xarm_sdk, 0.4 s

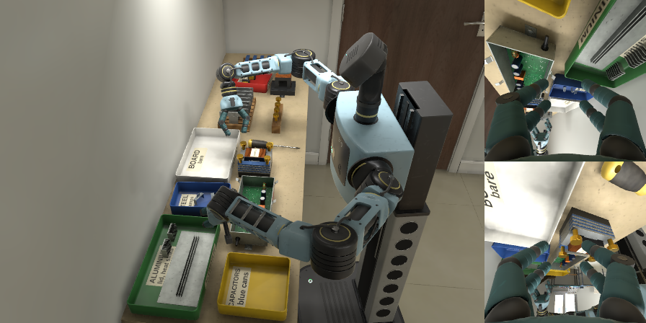R 431 -316 141, -11 56 -82, -98 -19 0, 46, tips 18 -31 131, 19 31 131, -19 31 131, -19 -31 131. L 487 125 142, 11 -57 -82, 98 19 0, 46, tips 19 31 131, 19 -32 131, -19 -31 131, -19 31 131. Base. Camera 413 996 1069, 0 -77 -64, -100 4 -5
right.set_servo_cartesian([431.5, -316.1, 141.1, -179.7, 35.1, -78.6])
right.set_gripper_position(353)
right.move_thumb(18.1, -31.3, 131.2)
right.move_index(18.6, 31.3, 131.1)
right.move_middle(-18.6, 31.2, 131.2)
right.move_ring(-18.6, -30.7, 131.1)
left.set_servo_cartesian([487.1, 124.9, 141.8, -179.9, 35.1, 100.8])
left.set_gripper_position(353)
left.move_thumb(18.7, 30.8, 131.3)
left.move_index(18.6, -31.8, 131.4)
left.move_middle(-18.6, -30.5, 131.0)
left.move_ring(-18.6, 30.8, 131.0)
base.move(0.0, 0.0, 0.0)

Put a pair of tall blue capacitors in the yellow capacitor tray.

right.set_servo_cartesian([431.9, -313.8, 141.9, -179.7, 35.0, -78.6])
right.move_index(18.6, 31.4, 131.8)
right.move_middle(-18.6, 30.9, 131.4)
right.move_ring(-18.6, -30.9, 131.1)
left.set_servo_cartesian([482.6, 123.9, 141.5, -178.7, 33.8, 100.5])
left.set_gripper_position(263)
left.move_thumb(18.7, 25.8, 131.3)
left.move_index(18.6, -20.8, 131.3)
left.move_middle(-18.6, -20.5, 131.0)
left.move_ring(-18.6, 20.8, 131.0)
base.move(0.1, 0.0, 0.0)
